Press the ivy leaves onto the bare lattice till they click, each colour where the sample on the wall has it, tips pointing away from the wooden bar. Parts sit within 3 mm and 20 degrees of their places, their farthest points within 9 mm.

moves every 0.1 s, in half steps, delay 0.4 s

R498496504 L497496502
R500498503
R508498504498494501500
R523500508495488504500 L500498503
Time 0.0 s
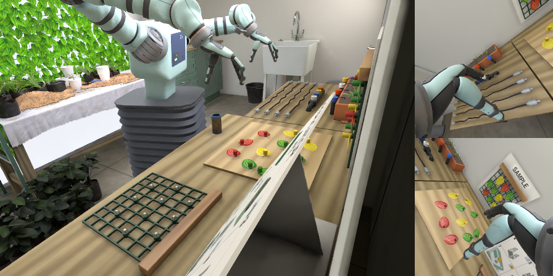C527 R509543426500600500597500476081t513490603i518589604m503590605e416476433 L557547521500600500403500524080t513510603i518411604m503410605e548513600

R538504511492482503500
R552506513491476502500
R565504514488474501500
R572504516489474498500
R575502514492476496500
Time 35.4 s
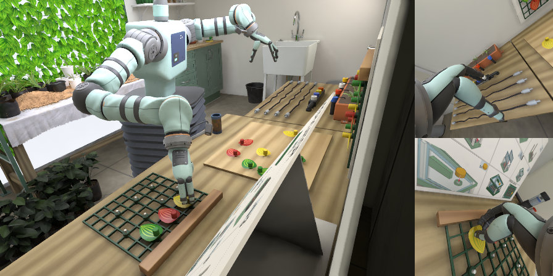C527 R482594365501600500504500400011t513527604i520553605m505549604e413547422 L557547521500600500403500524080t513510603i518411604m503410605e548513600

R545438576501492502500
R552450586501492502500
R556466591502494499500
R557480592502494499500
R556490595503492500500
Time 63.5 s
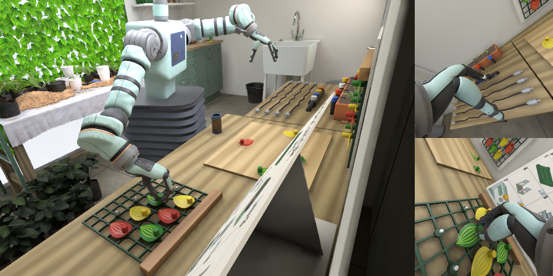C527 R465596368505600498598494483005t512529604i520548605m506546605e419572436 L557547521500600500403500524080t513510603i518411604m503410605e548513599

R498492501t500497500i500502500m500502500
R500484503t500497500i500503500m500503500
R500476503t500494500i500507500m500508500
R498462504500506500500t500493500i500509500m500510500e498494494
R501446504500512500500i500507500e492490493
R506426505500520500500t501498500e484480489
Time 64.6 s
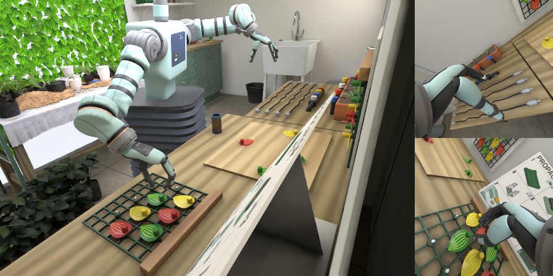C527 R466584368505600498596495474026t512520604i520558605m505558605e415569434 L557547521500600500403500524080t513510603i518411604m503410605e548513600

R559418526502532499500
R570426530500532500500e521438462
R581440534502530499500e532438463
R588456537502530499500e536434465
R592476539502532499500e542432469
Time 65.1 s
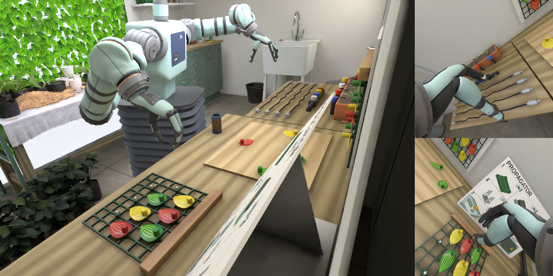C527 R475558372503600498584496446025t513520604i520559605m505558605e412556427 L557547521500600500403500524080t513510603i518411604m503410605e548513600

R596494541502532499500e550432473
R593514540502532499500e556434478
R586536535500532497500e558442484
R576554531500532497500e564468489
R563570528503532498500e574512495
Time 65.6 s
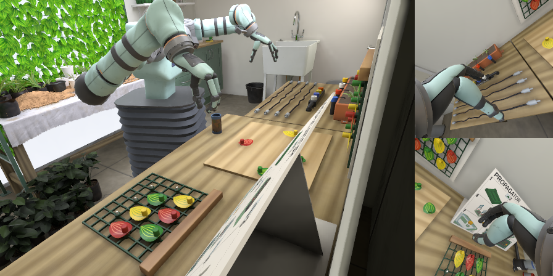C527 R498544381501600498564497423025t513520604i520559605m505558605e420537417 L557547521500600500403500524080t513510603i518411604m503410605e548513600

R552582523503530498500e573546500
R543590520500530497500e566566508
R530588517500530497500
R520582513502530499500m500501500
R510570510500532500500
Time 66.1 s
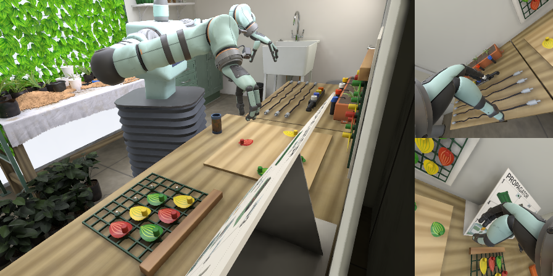C527 R521557389500600498537498407025t513520604i520559605m505558605e438526413 L557547521500600500403500524080t513510603i518411604m503410605e548513600

R505554506499530498500
R501536504500522500500
R498522504502516499500
R497508502
R498500501500502500500
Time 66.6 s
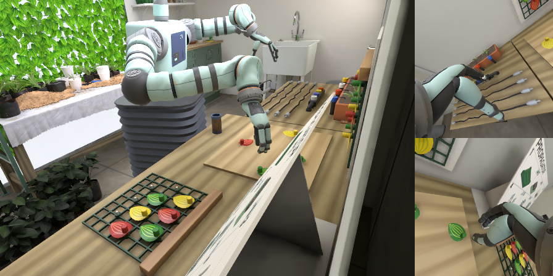C527 R529581392500600499508499400026t513520604i520559605m505559605e451541416 L557547521500600500403500524080t513510603i518411604m503410605e548513600

hold
hold
R497512502t500502500i500498500m500498500
R497526502500498500500t500504500i500496500m500496500
R497530502
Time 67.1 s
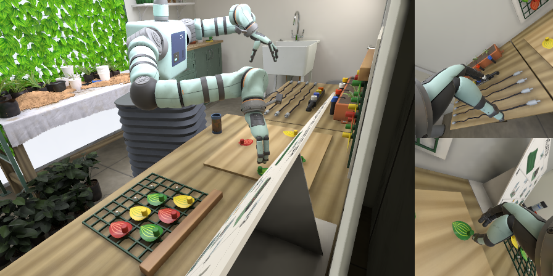C527 R529587393501600499495500400026t513520604i520559605m505559605e455545418 L557547521500600500403500524080t513510603i518411604m503410605e548513600

R497528502500498500500i500496500m500496500
R497520502500498500500t500503500i500496500m500496500
R498510504i500496500m500496500
R498504504t500503500i500496500m500496500
Rt500503500i500495500m500496500
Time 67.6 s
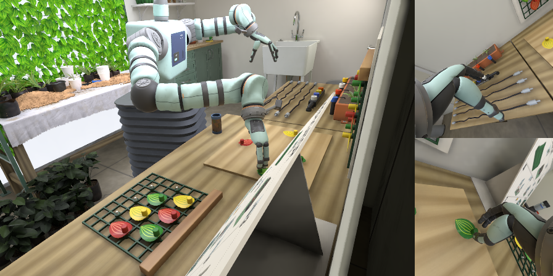C527 R529592392500600500495500400020t513523604i520556605m505556605e454547418 L557547521500600500403500524080t513510603i518411604m503410605e548513600

Ri500495500m500496500
Rt500503500i500495500m500495500
Rt500499500i500498500m500495500
Ri500501500m500495500
Rt500503499i499498499m500499499
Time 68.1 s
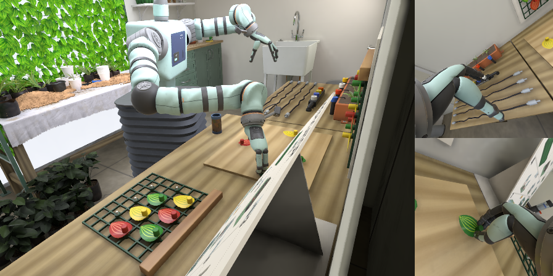C527 R529596393500600500496500400011t513527604i520550605m505550605e454549419 L557547521500600500403500524080t513510603i518411604m503410605e548513600

Rt500510497i499496498m500499498
R498492501t500509498i499496499m500500499
R498482501500496500500t500506499
R500470503500492500500t501506499m499497499
R497450502500484500500t501507498i499495498m499496498
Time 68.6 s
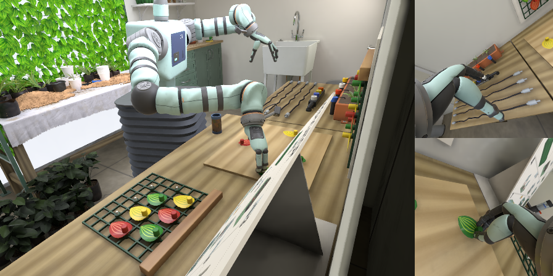C527 R529596393500600500496500400008t513526604i520547605m506545606e454549419 L557547521500600500403500524080t513510603i518411604m503410605e548513600

R494432502500474500500
R493424500500468500500t501509497i499494498m500496498
R493424500500466500500
R490426500500464500500
R487426500500462500500
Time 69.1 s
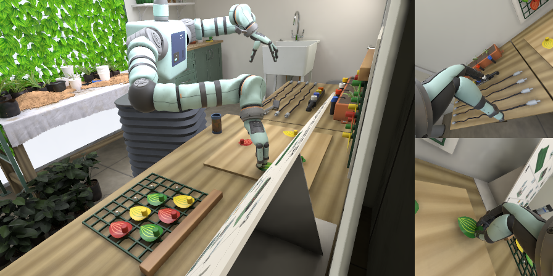C527 R529592393500600500501500400006t513528604i520547606m505547605e452546417 L557547521500600500403500524080t513510603i518411604m503410605e548513600

R482426499501464502500m500496498
R479428498503464500500t501510497i499494498m500495498
R478428497502464499500t502511497i498493498e462464499
R473430498500464500500e461474502
R466432495500462500500e462484503
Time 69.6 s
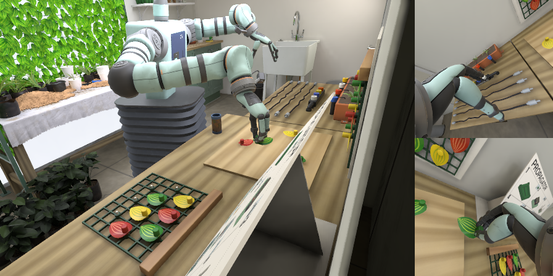C527 R527570392500600499536499407005t513528604i520546605m505547605e443532413 L557547521500600500403500524080t513510603i518411604m503410605e548513600

R462434493500462500500
R457440492500464500500
R451444492498464501500
R444452489498462501500
R439462488500462500500
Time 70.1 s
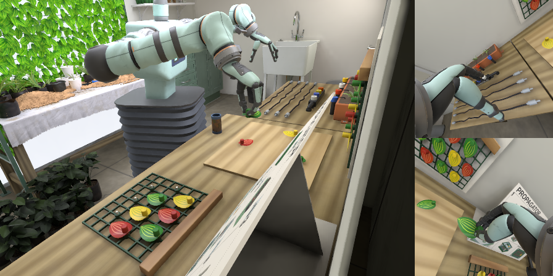C527 R520551391500600500567500426005t513528604i520546606m506546605e431523413 L557547521500600500403500524080t513510603i518411604m503410605e548513600

R433476488501464502500
R432490486500464503500
R433508488498464501500e483540510
R436522488498464501500e487546512
R442536489501462502500
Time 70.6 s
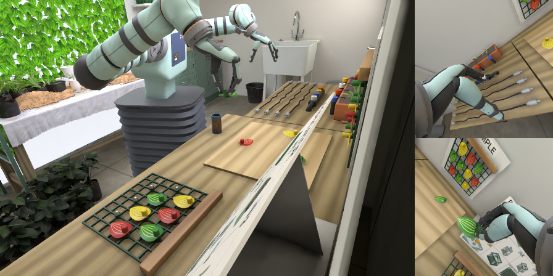C527 R506538387501600500589499454005t513528604i520546606m506546605e422529415 L557547521500600500403500524080t513510603i518411604m503410605e548513600

R447546492501462502500
R454552492500464503500
R461556494500464503500
R466560495501462502500
R472562496500462500500e509532508
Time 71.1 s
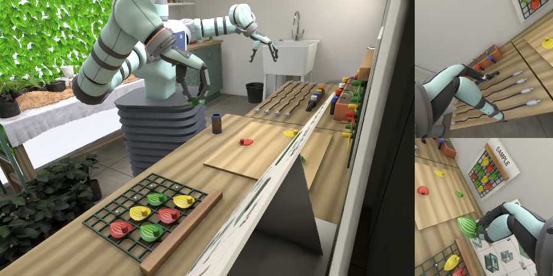C527 R490540384501600500599499484005t513528604i520546606m506546605e417540419 L557547521500600500403500524080t513510603i518411604m503410605e548513600

R476564498498464501500e513532508
R479566498498464501500e515526506
R483566500498464501500e518522504
R486564501500464500500e521518502
R488566501501462502500e526516501
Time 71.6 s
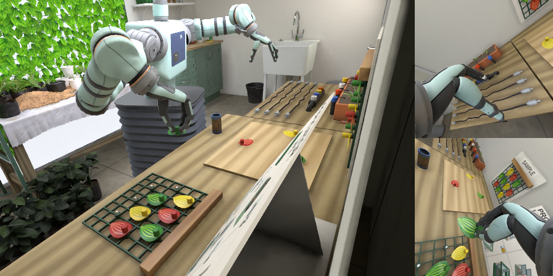C527 R478559381501600500597499524005t513528604i520546606m506546605e416549422 L557547521500600500403500524080t513510603i518411604m503410605e548513600

R493566500498462501500
R496560501498466501500
R497550502500470500500
R497534502500478500500e518500497
R497518502498486501500e509496496
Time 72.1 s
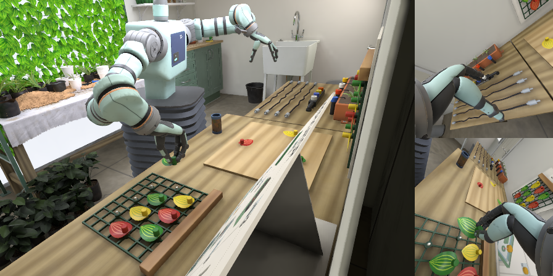C527 R473578380500600501582500557005t513528604i520546606m506546605e420555424 L557547521500600500403500524080t513510603i518411604m503410605e548513600

R497506502498492501500e506496498
hold
hold
hold
R500502503506506498500
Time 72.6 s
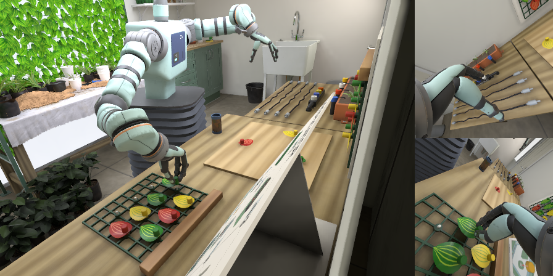C527 R473592380500600500566500575005t513528604i520546606m506546605e425557423 L557547521500600500403500524080t513510603i518411604m503410605e548513600

R500508500510508497500
R498510501509506498500
R500508503
R500504503
hold
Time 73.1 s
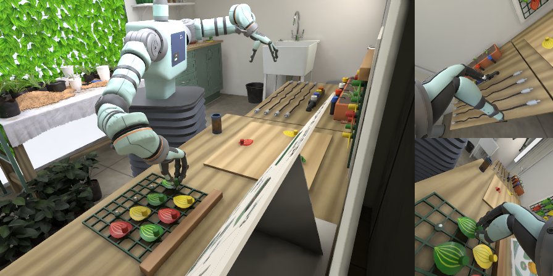C527 R473593380501600503567497575005t513528604i520546606m506546605e426557423 L557547521500600500403500524080t513510603i518411604m503410605e548513600

hold
hold
R497498502
R497502502
R500508503
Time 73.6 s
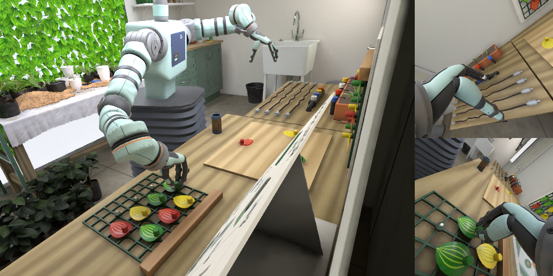C527 R473595380501600506568495573005t513528604i520546606m506546605e428557423 L557547521500600500403500524080t513510603i518411604m503410605e548513600

R500514503
R498514501
R498512501
hold
Ri499494497m499497499
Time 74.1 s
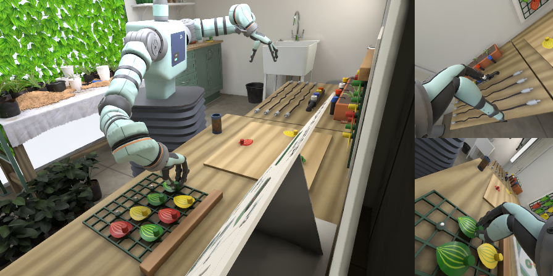C527 R473596380501600506568495573005t513528604i520546606m506546605e428557423 L557547521500600500403500524080t513510603i518411604m503410605e548513600

Rt501509497i499495498m499498499
R497506502t500503500i500498500m500499500
R498500501t500499500i500501500m501501500
R498496501t500498500m501501500
R498490504t500498500i500502500m500502500
R498484504t500497500i500502500m500503500
R501476504t500495500i500507500m500508500
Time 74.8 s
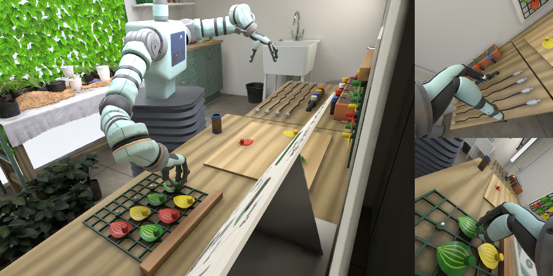C527 R473596380501600506568495573005t513528604i520546606m505546604e428558423 L557547521500600500403500524080t513510603i518411604m503410605e548513599

R503464508500506500500t500493500i499511499m500510500
R514452515499512498500t500495500i500510500
R533444528497516500500t500498500i500506500
R554442539498520501500
R569450548500520500500e511512504
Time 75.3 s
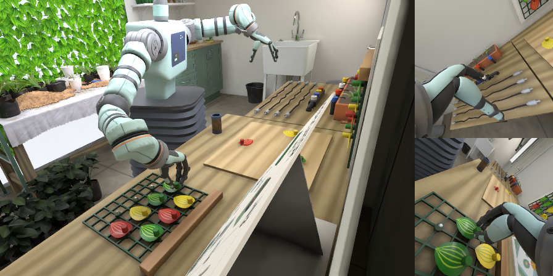C527 R473593380501600506568495573013t513524604i520549606m506550605e427556422 L557547521500600500403500524080t513510603i518411604m503410605e548513600

R578458557502520499500e522520506
R582466559500522500500
R586472561499522498500
R586476561499520498500m500501501
R586480561500520497500e547518502
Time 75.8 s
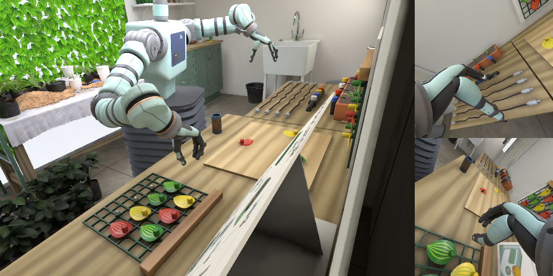C527 R485580388501600504579497562026t513520604i520559605m506558605e424556423 L557547521500600500403500524080t513510603i518411604m503410605e548513600

R587484562500520497500e554518505
R587486562500520500500e556514505
R587488562500522500500e562512506
R588492564499522498500
R588494564499520498500
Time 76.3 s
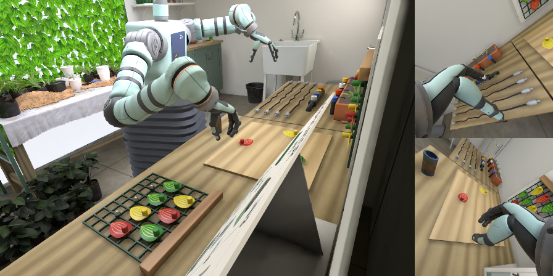C527 R509573404501600503589497545026t513520604i520559605m506559605e432560424 L557547521500600500403500524080t513510603i518411604m503410605e548513600

R587498562499520498500
R588502561499520498500e578512524
R588506561499520498500e582514533
R587512562500522500500e580512537
R584518562500522500500e578512541
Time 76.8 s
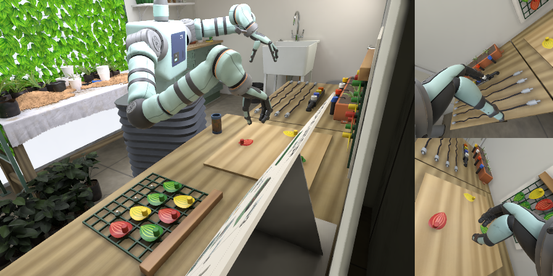C527 R533572420501600502596499527026t513520604i520559605m506559606e449562425 L557547521500600500403500524080t513510603i518411604m503410605e548513600

R578524557497520500500
R569530548497520500500
R552536539497520500500
R533538528497520500500
R516530515499518498500
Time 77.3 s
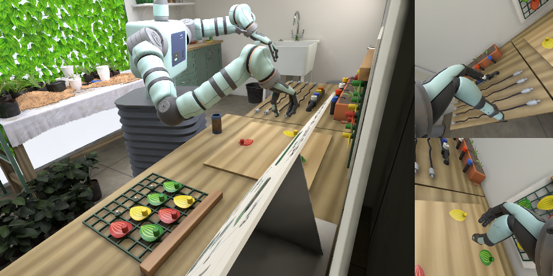C527 R557575437500600502600499507026t513520604i520559605m506559606e469565433 L557547521500600500403500524080t513510603i518411604m503410605e548513600

R505518506500514500500
R500508503500508500500
hold
hold
hold
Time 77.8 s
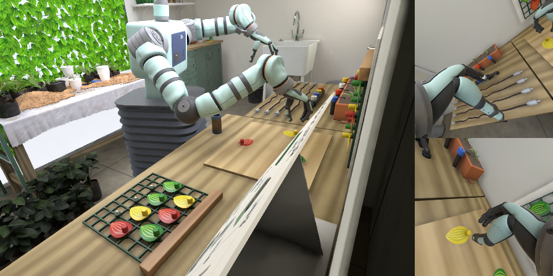C527 R570585445500600500599500488026t513520604i520559605m506559606e479569442 L557547521500600500403500524080t513510603i518411604m503410605e548513599

R497514502t500505500i500494500m500494500
R497530502498500501500
R498534501t500505500i500494500m500494500
R498530501t500504500i500494500m500494500
R498520501t500504500i500494500m500494500
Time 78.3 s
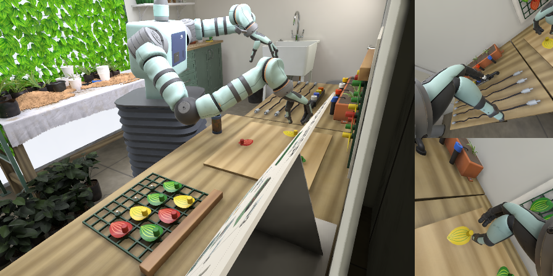C527 R570587445500600501599500485026t513520604i520559605m506559606e479569443 L557547521500600500403500524080t513510603i518411604m503410605e548513600

R498512504t500504500i500494500m500494500
Rt500504500i500494499m500494499
R498500501t499500500i500494500m500498500
Rt500504499i499498499m499498499
Rt501509497i499497498m499496498
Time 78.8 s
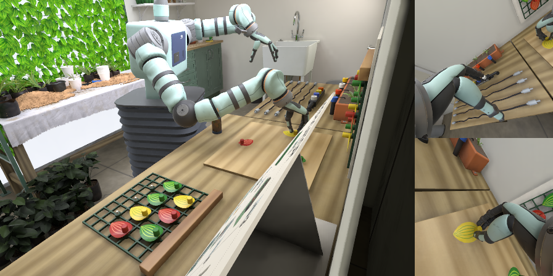C527 R570595445499600500599501485011t513526605i520550606m506550606e477572444 L557547521500600500403500524080t513510603i518411604m503410605e548513600

Rt501514495i498496497m499494497
hold
Ri499494498
R497492502m500494497
R497486502t501511497
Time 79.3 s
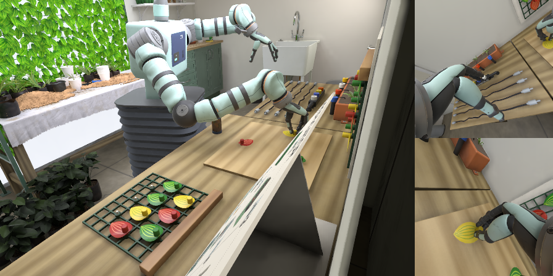C527 R570596445500600500599500485006t513527605i520546606m505547606e477572444 L557547521500600500403500524080t513510603i518411604m503410605e548513600

R494472499499498498500
R488458494499496498500
R472448483500494500500
R456442471501494502500
R438448457500494500500
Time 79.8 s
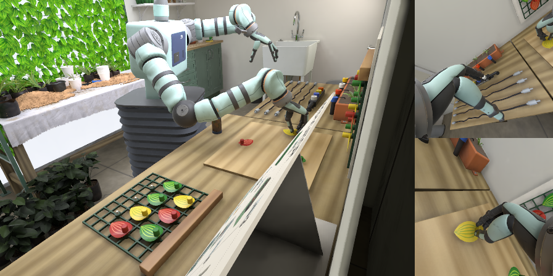C527 R570595445500600500599500485005t513529604i521546605m505547605e477572444 L557547521500600500403500524080t513510603i518411604m503410605e548513600

R426456448500494500500e447490462
R419464446e439490466
R418470444501496502500e434488465
R418476444501494502500e430486467
R415480444498494501500e428488474
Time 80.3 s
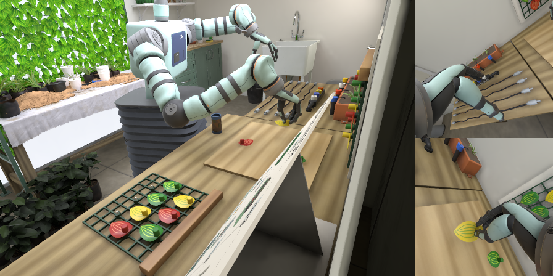C527 R561583438500600499599499490005t513529604i521546605m505547605e470568436 L557547521500600500403500524080t513510603i518411604m503410605e548513600

R415482444498494501500e427488480
R414484445501494502500e429488486
R414486445501496502500
R414490445500496500500
R412492443498494501500
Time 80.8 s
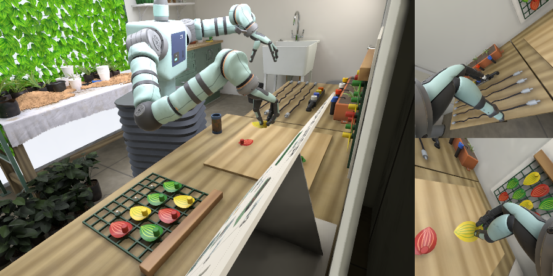C527 R536575421501600499600499495005t513529604i521546605m505547605e451566428 L557547521500600500403500524080t513510603i518411604m503410605e548513600

R412494443500494503500e444494505
R414496445501496502500e452498509
R414498445500496500500e452496509
R412500446498494501500e455494506
R410500447498494501500e460492507
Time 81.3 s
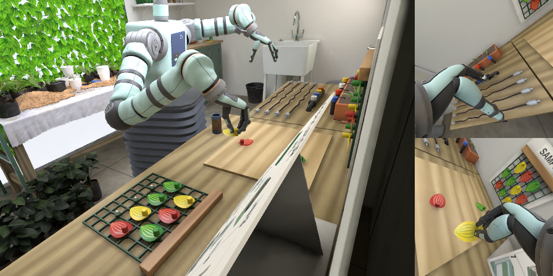C527 R512572405501600500600499501005t513529604i521546605m505547605e430563426 L557547521500600500403500524080t513510603i518411604m503410605e548513600

R410502447500496503500e465492506
R410506447501496502500
R412508446500496500500
R412508446498496501500
R410514447498494501500
